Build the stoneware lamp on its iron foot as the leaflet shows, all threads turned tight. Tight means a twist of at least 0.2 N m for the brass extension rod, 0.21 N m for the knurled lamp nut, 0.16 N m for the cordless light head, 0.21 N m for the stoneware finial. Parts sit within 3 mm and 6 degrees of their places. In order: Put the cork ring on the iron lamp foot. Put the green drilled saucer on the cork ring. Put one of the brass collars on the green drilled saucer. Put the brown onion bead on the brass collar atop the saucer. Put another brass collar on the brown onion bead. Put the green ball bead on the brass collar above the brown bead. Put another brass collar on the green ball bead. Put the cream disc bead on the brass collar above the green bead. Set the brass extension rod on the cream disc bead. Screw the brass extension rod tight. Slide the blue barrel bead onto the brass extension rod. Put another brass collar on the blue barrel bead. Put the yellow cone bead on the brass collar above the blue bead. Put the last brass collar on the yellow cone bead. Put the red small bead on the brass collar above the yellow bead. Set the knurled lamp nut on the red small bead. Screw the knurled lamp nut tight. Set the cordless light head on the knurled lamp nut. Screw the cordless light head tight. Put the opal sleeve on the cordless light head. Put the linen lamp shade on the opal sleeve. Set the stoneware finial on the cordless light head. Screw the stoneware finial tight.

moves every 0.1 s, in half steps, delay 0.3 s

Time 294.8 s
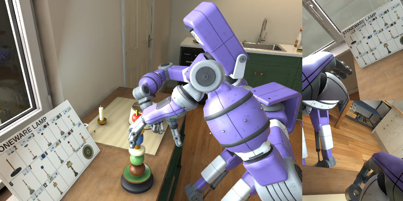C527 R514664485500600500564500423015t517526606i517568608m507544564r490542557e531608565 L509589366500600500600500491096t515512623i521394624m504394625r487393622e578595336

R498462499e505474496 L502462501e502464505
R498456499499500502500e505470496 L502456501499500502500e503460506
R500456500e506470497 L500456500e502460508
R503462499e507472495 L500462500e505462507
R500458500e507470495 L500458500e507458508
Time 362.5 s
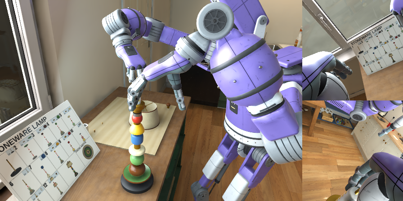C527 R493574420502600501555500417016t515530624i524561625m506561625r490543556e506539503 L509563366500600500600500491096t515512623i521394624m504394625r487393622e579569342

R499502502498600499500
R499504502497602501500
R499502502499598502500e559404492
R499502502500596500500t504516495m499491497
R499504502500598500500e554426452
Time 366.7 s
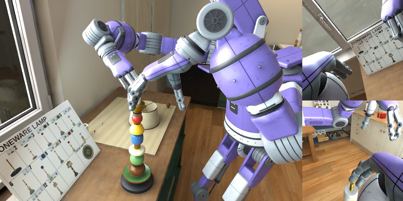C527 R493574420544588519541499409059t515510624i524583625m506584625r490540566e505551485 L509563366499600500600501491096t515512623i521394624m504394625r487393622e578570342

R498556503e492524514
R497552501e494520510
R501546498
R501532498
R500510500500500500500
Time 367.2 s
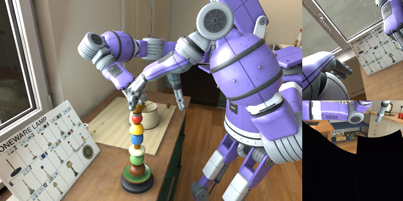C527 R493584420542587527554500416059t515510624i524583625m506584625r490540566e507555477 L509563366500600500600500491096t515512623i521394624m504394625r487393622e579569342

hold
R500500500
hold
Rt500503500i500498500m500499500
Rt500507500i500494500m500495500
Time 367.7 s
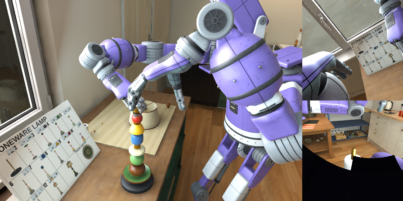C527 R493591420542587527554500416059t515510624i524583625m506584625r490540566e506558478 L509563366499600500600501491096t515512623i521394624m504394625r487393622e579569342

R500500500500502500500
R500500500500504500500t500505500i500495500m500495500
R500500500500504500500t500499500i499500500m500500501
R499500502500508500500t500505500i499498500m500498500
R499500502500514500500t501511499i499495500m500495499r500500497
R498500503500536500500t501516498i499493500m500493498
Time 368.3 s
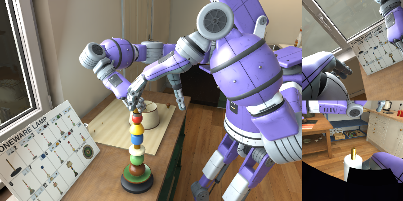C527 R493591420542587526553500415050t515514624i524579625m506580625r490540566e506559479 L509563366499600500600501491096t515512623i521394624m504394625r487393622e579570342

R497500505500564500500t501514498r500500497e480506622
R498500508500582500500t501516497i499492499m500493498r500500497
R498500508498594499500
R500500509497596501500t502515498r500500497e516478632
R500500509499590502500r500501497e524458605
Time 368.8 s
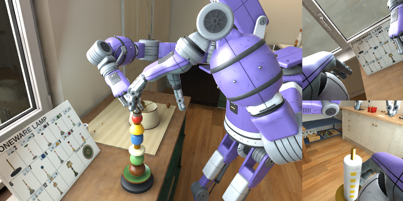C527 R493591420549587510519501402048t515516624i524578626m507579625r490541562e503560495 L509563366499600500600501491096t515512623i521394624m504394625r487393622e579570342

R501500507500578500500e525444571
R502500505498572499500
R502500505498566499500m499493499r500501498
R504500505500562500500
R505502503500564500500e505478498
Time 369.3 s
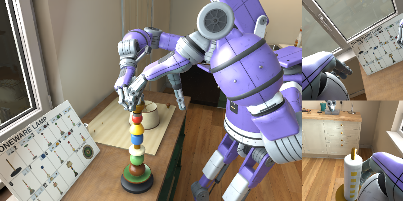C527 R493591421540587471441500419048t516515624i524578625m507578625r490541558e506552526 L509563366500600500600500491096t515512623i521394624m504394625r487393622e579569342

R505502503501570498500
R505500503501578498500
R504500500500586500500
R505500498500594500500e487470396
R506500497500602500500
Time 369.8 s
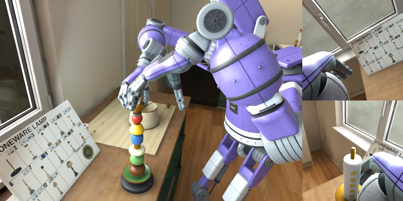C527 R494591421516587452405501470048t516516624i524578625m506579625r490542556e509542528 L509563366500600500600500491096t515512623i521394624m504394625r487393622e579570342

R506500497502602501500e502474357
R505500498502570501500
R503500499503530499500
R500500500501508498500
hold
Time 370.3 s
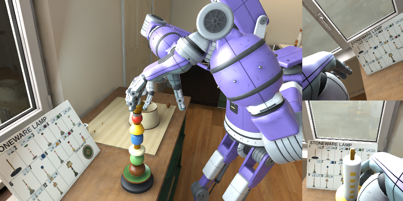C527 R494591421473586457415500553048t515515625i523578625m506578625r490542556e507536500 L509563366500600500600500491096t515512623i521394624m504394625r487393622e579569342

Rt501514498i500494499m500494499r500501500
Rt500506500i500497500m500497500
R499500502500498500500t500499500i499500500m500501500r500499500
R499500502500492500500t500499500i500501500r500499500
R499500502500486500500t500499500i500502500m500502500
R496500503500460500500t500498500i500502500m500502500
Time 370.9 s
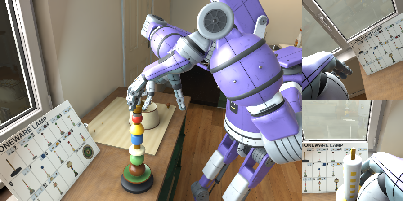C527 R494591421470586459419500559048t515515625i524578625m506578626r490543556e508536494 L509563366499600500600501491096t515512623i521394624m504394625r487393622e579569342

R492502502501424498500t500497500i500504500m500504500e497512604
R491502504501404498500t500497500r500500502
R494500503500398500500r500499505e511532625
R495500502500408500500r500499505
R494498499498422499500r500499506e515510559
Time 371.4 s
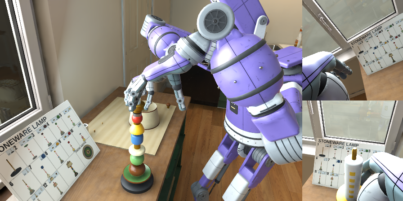C527 R493591420485587453405500530055t515511625i523581626m506582625r490542556e507537507 L509563366499600500600501491096t515512623i521394624m504394625r487393622e579569342

R495498497498430499500r500499505
R493498496497434501500t500501500
R492500498497436501500
R493498496498438499500r500500501e483556489
R494498494500432500500e475584470
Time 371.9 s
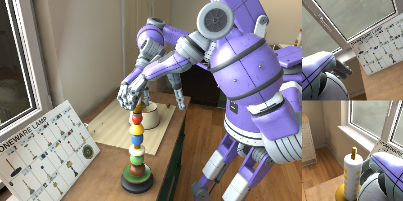C527 R494591421524587458413501451059t515510625i523583626m506583625r490540564e510542529 L509563366499600500600501491096t515512623i521394624m504394625r487393622e579569342

R497500494500420500500e473584442
R498500492498410499500
R500500491498402499500
R501502489500402500500
R503500490500410500500
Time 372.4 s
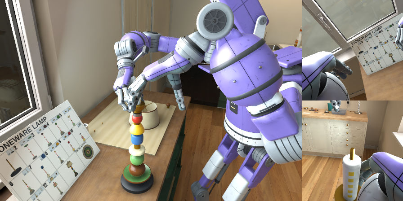C527 R493591421546587481460501408058t515510625i523583626m506584625r490540566e505558522 L509563366499600500600500491096t515512623i521394624m504394625r487393622e579570342

R504502493502422501500e519474359
R502500497501440503500
R501498498501470503500
R500500500503492504500
hold
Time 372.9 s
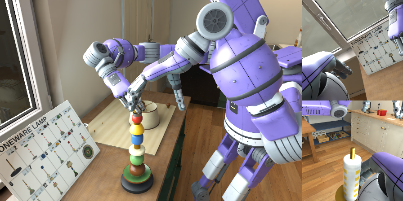C527 R493591420547586520542499409058t515510625i523583626m506584625r490540566e504561486 L509563366500600500600500491096t515512623i521394624m504394625r487393622e579569342

hold
hold
Rt500501500i500498500m501498500
R500500500500502500500t500504500i500495500m501495500
R500500500500504500500m500495500
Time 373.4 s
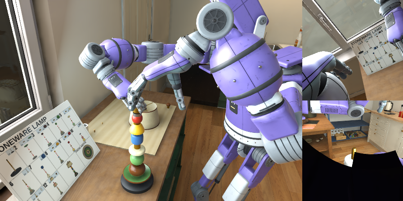C527 R493591420542587527554499416058t515510625i523583626m506584625r490540566e506559478 L509563366499600500600501491096t515512623i521394624m504394625r487393622e579569342

R499500502500506500500t500504500i500495500m500495500
R499500502500510500500t500504500i500495500m500499500
R499500502500518500500t500502500i500499500m500498500
R497500505500544500500t501507499i500497499m500496499r500500498
R496500507500572500500t501513498i499495499m500493498r500500497e482508632
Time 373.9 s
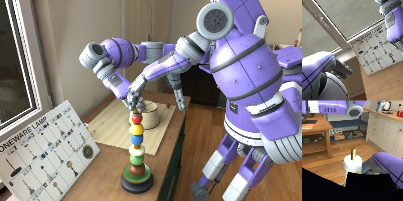C527 R493591420543587526552500415051t515513625i523579626m506579626r490540566e506559480 L509563366499600500600501491096t515512623i521394624m504394625r487393622e579569342

R497500510500588500500t502514498i499494499r500500497e492500646
R499500511498598499500t502515498i499492499m499492498r500500497e507490648
R501500510498594499500i499491499m499491498r500500497e518476624
R502500508498584499500t501514498r500500497e523456591
R503500506498580499500r500500497
